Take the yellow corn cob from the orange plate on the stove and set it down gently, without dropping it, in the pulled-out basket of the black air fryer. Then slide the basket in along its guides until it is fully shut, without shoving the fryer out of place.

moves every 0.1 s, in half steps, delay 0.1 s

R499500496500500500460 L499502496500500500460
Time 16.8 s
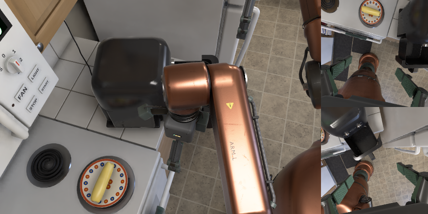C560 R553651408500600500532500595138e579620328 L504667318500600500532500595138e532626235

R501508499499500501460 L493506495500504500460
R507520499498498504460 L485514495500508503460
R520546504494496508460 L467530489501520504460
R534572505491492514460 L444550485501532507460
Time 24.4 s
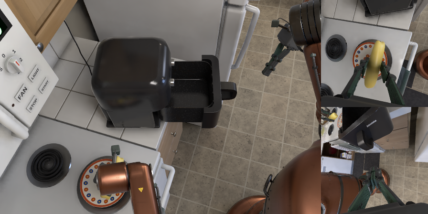C560 R590728415454579459493543590000e584626375 L441735315476594526591531471041e498669215

hold
L511496501
L527492506500498500500
L556480515501496499500
L582470524502494496500
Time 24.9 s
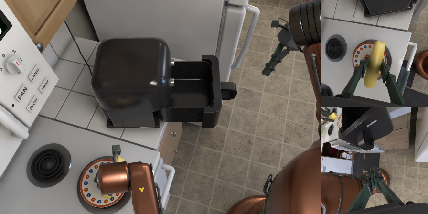C560 R590728415455579459493543590000e584626375 L443734315476594526591531471041e498669215

L606462529502494496500e521454511
L620456533502494496500e524446519
L628454533502494496500
L631454534503492495500
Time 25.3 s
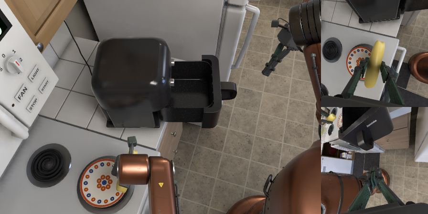C560 R590728415455579459493543590000e584626375 L458729320477594527592530475041e501663215

L631454534502492493500
L630456535502492493500e527450540
L628454536502494493500e531446550
L629454541502494493500
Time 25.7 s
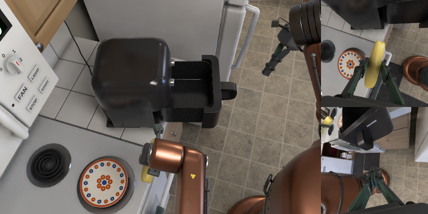C560 R590728415454579459493543590000e584626374 L479721326478594527594528479041e505655217

L626456552503492495500
L619458566503492495500
L607462582503492495500e535460603
L593466596503494495500e538466619
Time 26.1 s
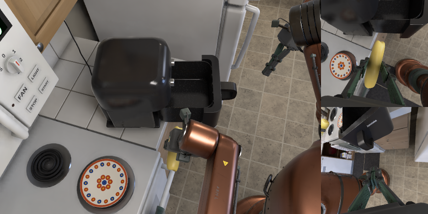C560 R591728415454579459493543590000e584626374 L500714334480594527595525484041e510647224

L574472611500494494500e541476634
L558478623503494495500e541490646
L539484631503492495500e543504651
L524492636503492495500e546518654
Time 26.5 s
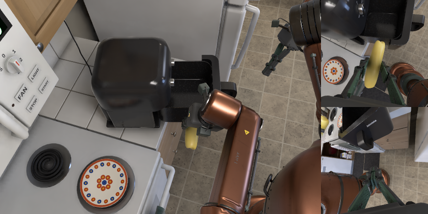C560 R591728415454579459493543590000e584626374 L514708351481595527597523488041e516643242

L513494638504492496500e551530658
L508496639504492496500e558542659
L504496641504492496500e571552662
L503500639504494496500e583562664
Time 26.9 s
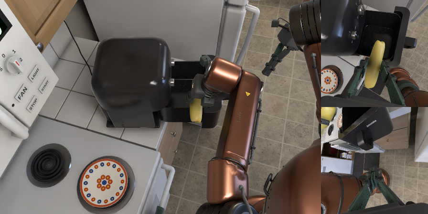C560 R590728415454579459493543590000e584626373 L518707377483595527598519493041e524648269

L498510630506494498500e591572660
L496524613504496499500e594582646
L491534575e574572611
L489536539503498500500
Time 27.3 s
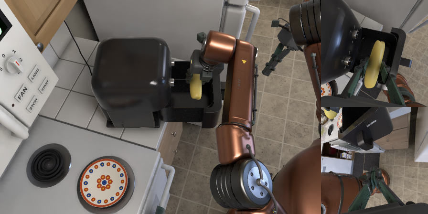C560 R591729416454579459493543590000e583626373 L518708397485595527598517496041e533655286

L490526509
hold
hold
hold
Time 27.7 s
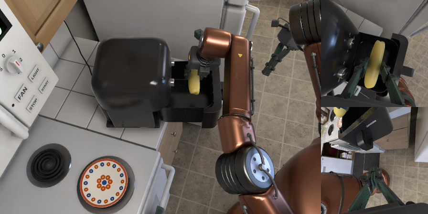C560 R590728415454579459493543590000e583625372 L517713403485595527599517497041e536660292

hold
hold
L501514499499500501500
L500530497496500501500
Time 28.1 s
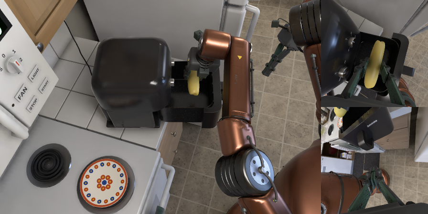C560 R590728415454579459493543590000e584626373 L517712403484595528599517497041e536661292

L495560494490502501500
L490586495487502501500
L485612495489502502500e532576560
L485626498e516576545
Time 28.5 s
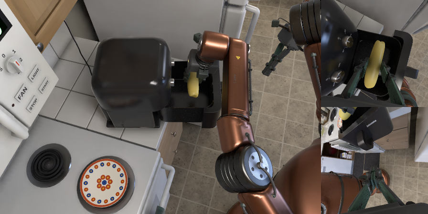C560 R591728415454579459493543590000e583626373 L516720403484596524598517496041e537665295

L482628497e504572534
L483618496e498568525
L485592495e508556527
L489568494
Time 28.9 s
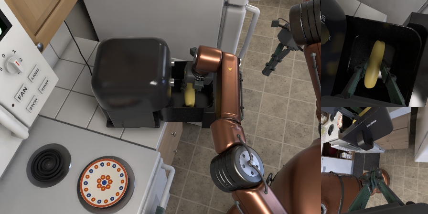C560 R591728416454579459493543590000e583625373 L513740404484597520598518495041e534674297

L492544494
L496532493
L498520494
hold
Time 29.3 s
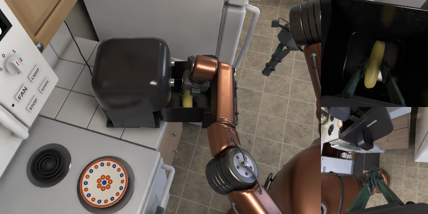C560 R590728415454579459493543590000e583625373 L511750404484596521598518495041e532679298

L500506494
hold
hold
hold
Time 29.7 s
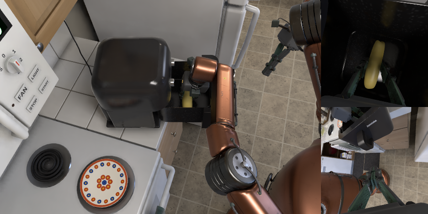C560 R590728415454579459493543590000e583626373 L511751404483596521598518495040e532679298

hold
L501500492500500500518
hold
hold
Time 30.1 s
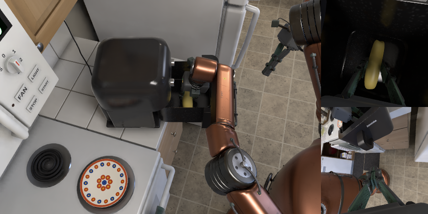C560 R590728415454579459493543590000e583626373 L511751404483596521598518495042e532679298

hold
hold
L501492492
L502480490
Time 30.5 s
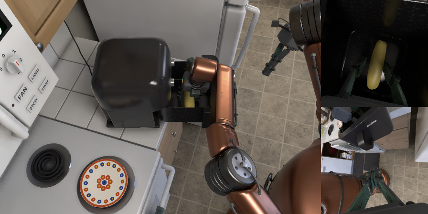C560 R590728415454579459493543590000e583626373 L511751404484596521598518495058e531679297

L508454485
L513426481
L517400477e534456505
L520382474
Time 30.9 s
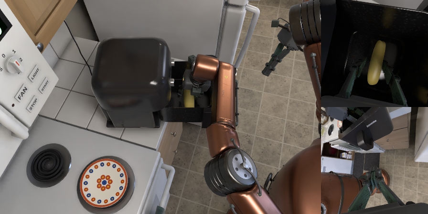C560 R590728415454579459493543590000e583626373 L512745402483596521598518495058e531675296

L522372470
R500502497 L521370463
L516380446e521440479
L512394423
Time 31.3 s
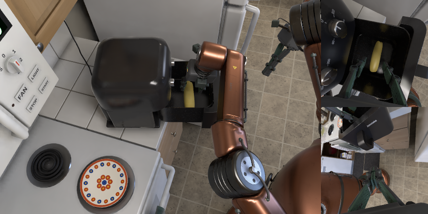C560 R590728415454579459493543590000e583626373 L516725398483596521598518495058e532664291

L505420397
L496442378
L490468365e459450403
L486482360e461458398
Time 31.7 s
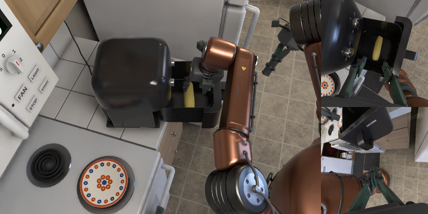C560 R591729415454579459493543590000e583626373 L517710385483596521598519495058e527651277

R491506492 L486492360e467464396
R484512485 L487496362499500499500e470472396
R462524466 L486498363e474478395
R440536447 L486498363e478482394
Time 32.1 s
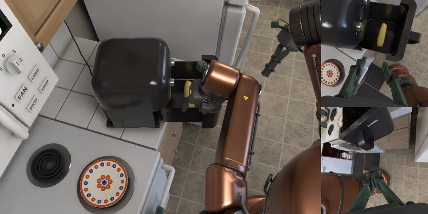C560 R590729414454579459493543590000e583626373 L515707362483596522598519495058e519644255

R419544433 L484498367e484488400
R409548433 L485498374e489492411
R418542450 L486500400
R437532471 L492500430
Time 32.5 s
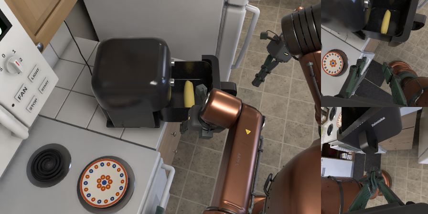C560 R577736404455579459493543590000e575627365 L513706338483596522598519495058e515641230

R462522491 L497502463
hold
hold
hold
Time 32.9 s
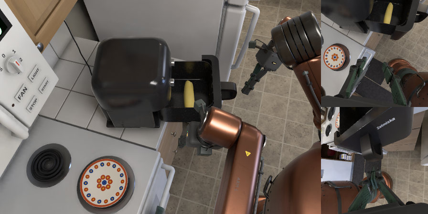C560 R570739401455579459493543590000e573629365 L512705331483596522598518495058e515641227

hold
R498496491500500500500
hold
hold
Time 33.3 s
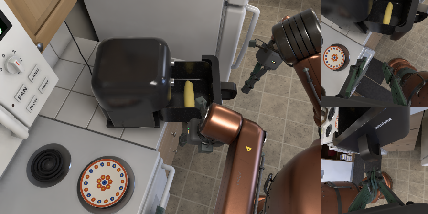C560 R570740403454579459493543590000e573628364 L512705333483596521598518495058e515641226

R499502499
hold
R500506506 L502502506
R501506507 L501502504
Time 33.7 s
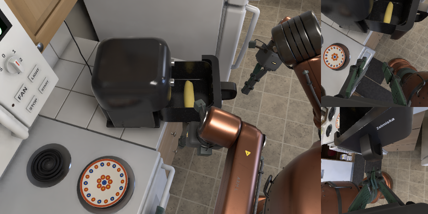C560 R570739401455579459493543590000e573628365 L512705331484596521598518495058e515641226

hold
R499502499
hold
hold
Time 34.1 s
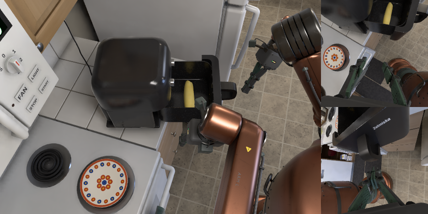C560 R571740403454579458493544590000e573629365 L512706333483596521598518495058e515641226

L499502499
hold
R499502501
R490500501
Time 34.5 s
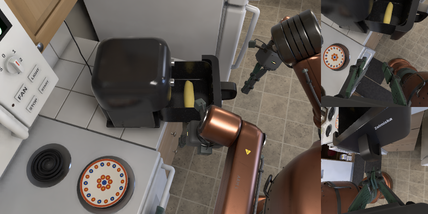C560 R570740403454579458493543590000e573629366 L512706332483596521598518495058e515641227

R477498499
R463498498
R451498496
R438498496e484512500
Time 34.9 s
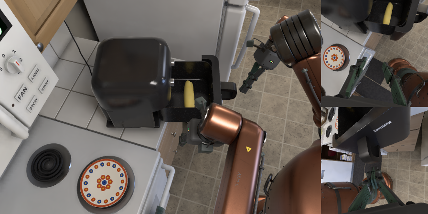C560 R568740403454579458493544590000e572629364 L512705333483596521598518495058e515641226

R425498500e482514497
R408500501e476518497
R398502505e471520494
R392502505e468524494
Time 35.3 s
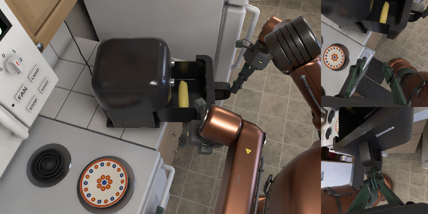C560 R555740403455579458493544590000e567631360 L512705332483596521598518495058e515641227

R389500504e466526495
R389500502e468528497
R389500502e467528499
R394500503e470528502
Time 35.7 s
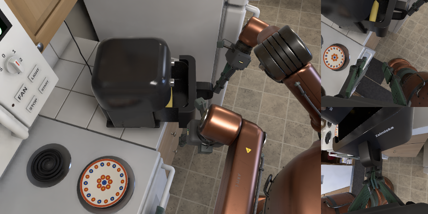C560 R539740404455579458493544590000e562634357 L512705332483596521598518495058e515641227

R402500501e470530505
R419500502e463538501
R439500500e458544495
R455502500e459544493
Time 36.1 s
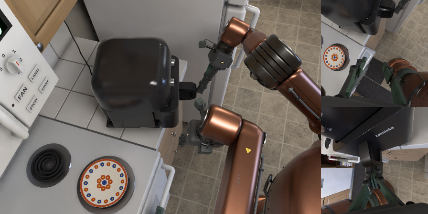C560 R523739405455579458493544590000e557638354 L512706332483596521598518495058e515641227

R467502499e468538497
hold
R490502498
hold
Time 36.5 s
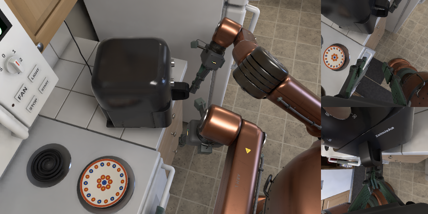C560 R517740405455579458493544590000e551645351 L512706332483596521598518495058e515641227

hold
hold
R496500498
R504496499
R516492497500502500540
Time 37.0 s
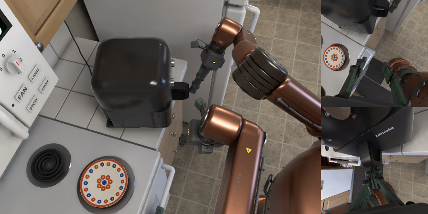C560 R517740405455579458493544590000e551645351 L512705332483596521598518495058e515641227

R541480495500502500540
R568470493500500500540
R585462494500500500540
R588462494500500500540 L500500497
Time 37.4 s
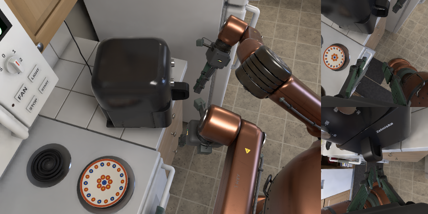C560 R524736404454579459494544590015e553642350 L512706332483596521598518495058e515641227

R573470495500500500540
R551480495500498500532
R527490495
R512496495
